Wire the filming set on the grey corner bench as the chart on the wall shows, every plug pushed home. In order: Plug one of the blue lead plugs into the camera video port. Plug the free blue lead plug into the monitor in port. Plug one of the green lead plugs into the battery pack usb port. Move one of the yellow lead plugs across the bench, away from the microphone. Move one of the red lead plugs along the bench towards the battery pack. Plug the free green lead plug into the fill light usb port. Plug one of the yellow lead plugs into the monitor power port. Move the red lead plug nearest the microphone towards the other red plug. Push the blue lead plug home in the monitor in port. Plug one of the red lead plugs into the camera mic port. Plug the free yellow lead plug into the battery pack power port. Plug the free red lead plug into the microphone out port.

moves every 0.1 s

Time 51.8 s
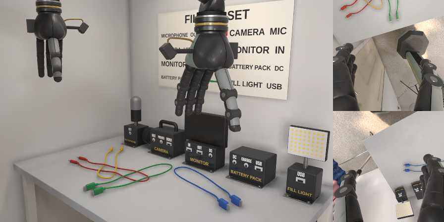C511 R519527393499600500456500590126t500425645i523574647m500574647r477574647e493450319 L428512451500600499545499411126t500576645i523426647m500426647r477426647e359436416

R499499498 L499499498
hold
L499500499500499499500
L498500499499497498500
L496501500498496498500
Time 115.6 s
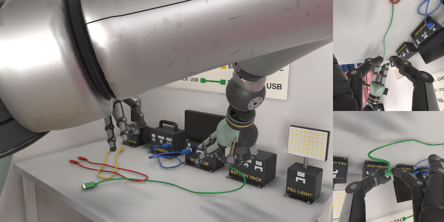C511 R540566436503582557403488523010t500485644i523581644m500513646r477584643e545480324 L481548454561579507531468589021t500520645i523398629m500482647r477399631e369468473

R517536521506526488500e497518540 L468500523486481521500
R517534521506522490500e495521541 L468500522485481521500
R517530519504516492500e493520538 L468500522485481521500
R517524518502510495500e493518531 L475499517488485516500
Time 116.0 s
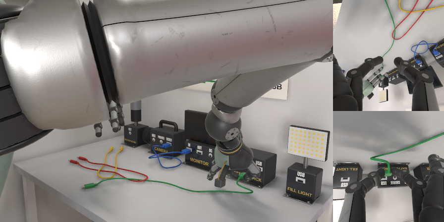C511 R550582446535575556415500553010t500485644i523581644m500513646r477584643e543488340 L465549465530595500508497600021t500520645i523398629m500482647r477399631e369463471

R515520517501505497500e494517523 L488499507494493508500
R511513512e496513515 L497499500
R505505505e498507508
Re499502502
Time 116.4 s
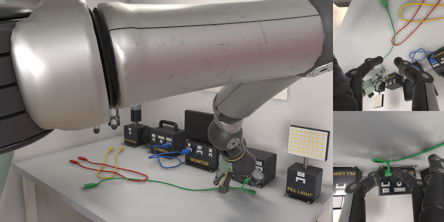C511 R554587450537574555417501555010t500485644i523581644m500513646r477584643e541493346 L464549466526596498505501600021t500520645i523398629m500482647r477399631e370463471

hold
hold
R503495502501500501500
R507491506502501502500
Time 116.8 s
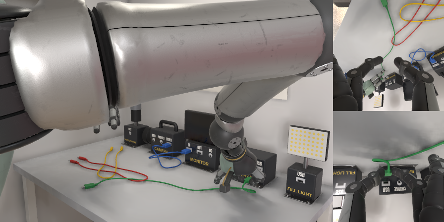C511 R555586451537574556417499555010t500485644i523581644m500513646r477584643e541492346 L464549466526596498505501600021t500520645i523398629m500482647r477399631e370462471

R508489507503501503500
R507491506503500502500
R508494506
R507496506
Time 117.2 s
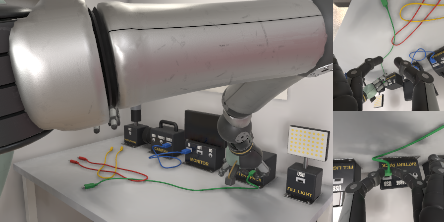C511 R559583455535573558417496556010t500485644i523581644m500513646r477584643e542492345 L464549466526597498505500600021t500520645i523398629m500482647r477399631e370462471

hold
hold
hold
R500499499
hold
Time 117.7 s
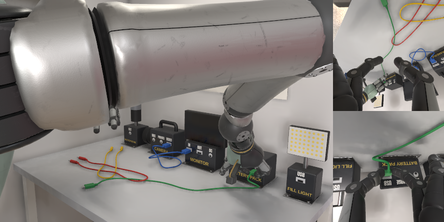C511 R559583455535573558417496556010t500485644i523581644m500513646r477584643e541493346 L464549466526596498505501600021t500520645i523398629m500482647r477399631e370462471

R501499501
R503499502
R504499503
R503499504
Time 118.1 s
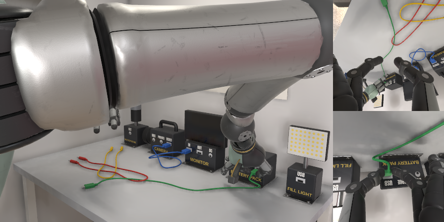C511 R561583456535573558417496556010t500485644i523581644m500513646r477584643e541493347 L464549466526596498505501600021t500520645i523398629m500482647r477399631e370462471

R503498504
R504498504
R505498505
R507498507
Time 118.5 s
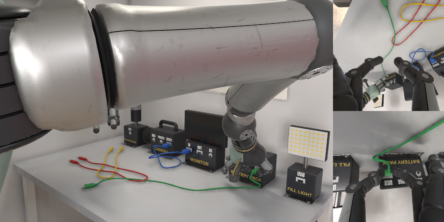C511 R561583458535574558417496555010t500485644i523581644m500513646r477584643e541494348 L463548465526596498505500600021t500520645i523398629m500482647r477399631e370462471

R508498507e496499507
R508498508
R506498506
hold
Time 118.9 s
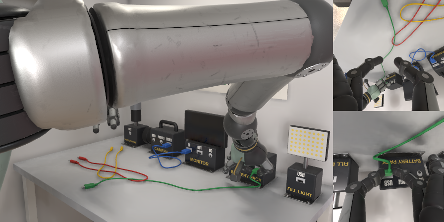C511 R562583459535574558417496555010t500485644i523581644m500513646r477584643e540493350 L463548465526596498505500600021t500520645i523398629m500482647r477399631e371463471

hold
R504498502
R501498500
R500498498
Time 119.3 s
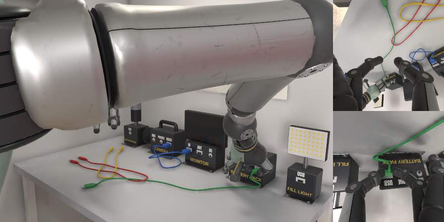C511 R562583458535574558417496556010t500485644i523581644m500513646r477584643e540493349 L464549466526597498505501600021t500520645i523398629m500482647r477399631e371463471

R498498496501500500500
hold
hold
Lm500499500
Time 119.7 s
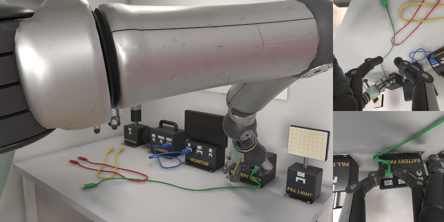C511 R562583458535573558417495556010t500485644i523581644m500513647r477584643e541493348 L464549466526597498505501600021t500520645i523398629m500482647r477399631e370462471

Lt500508503m500492503
Lt500526506m500474505
Lt500542503m500457502
Lt500545498m500455497
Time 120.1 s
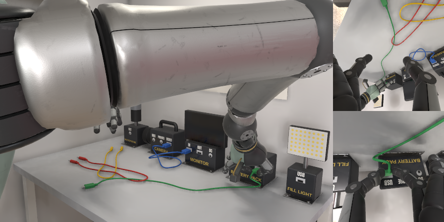C511 R562583458535573559417495556010t500485644i523581644m500513647r477584643e541493348 L464549466526597498505501600079t500547651i523398629m500451652r477399631e370462471

Lt500534495m500467495
hold
R498499497 Lt500513496
hold
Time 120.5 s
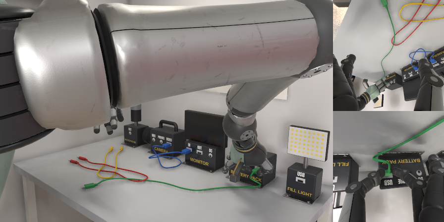C511 R562583458535573559417495556010t500485644i523581644m500513647r477584643e541493348 L464549466526597498505501600126t500573646i523398629m500426647r477399631e370462471

Rt500520490m500467481r500505497 Lt500500499m500501500r500498498
R499499497t500508497m500486495r500502499 L499499499t500489500m500505500
R499499498t500499500m500500501r500499500 Lm500508500
R500499498m500501500r500498501 Lt500490499m500510499
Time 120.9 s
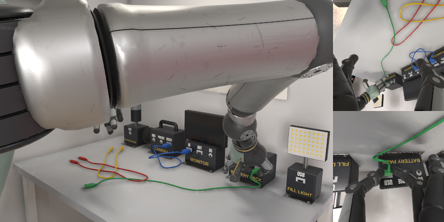C511 R562583458535573559417495555012t500484644i523581644m500514647r477585643e541493348 L464549466526596498505501600117t500566646i523398629m500432647r477400631e370462471

R500499499 Lt500492499m500510499
Rt500500499m500500499r500498502 Lt500494499m500510499
R499497498t500497500i500504498m500502499r500502499 Lt500494500m500510500
R494490493t500492500i500509495m500507499r500508495 Lt500495500m500511500
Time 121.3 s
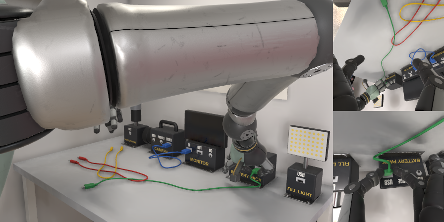C511 R562583458535573558417495555016t500482644i523582644m500516647r477584643e541493348 L464549466526597498505501600097t500559645i523398629m500444646r477400631e370462471

R489482487t500497500i500511493m500503499r500512492 Lt500494500m500511500
R485474483t500496501i500510493m500504500r500510493 Lt500493500m500512497
R483468481t500494500i500509493m500505500r500510492e502480485 Lt500492500m500511492
R479463482i500510492r500508493e500476486 Lt500492500m500511488
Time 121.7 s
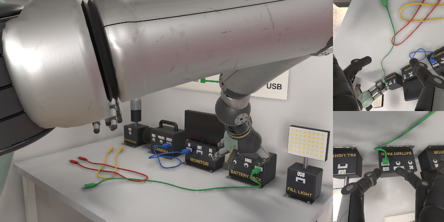C511 R555570451535573559417495556029t500476645i523595635m500522647r477596635e542486341 L464549466526596498505501600072t500551645i523398629m500461641r477400631e370463471

R475463483t500496500i500508494m500504500r500507494e498476489 Lt500492497m500510487
R470464487i500506495r500505496 Lt500491494m500510492
R465463492 Lt500491491m500510496
R460465496 Lt500491489m500510499
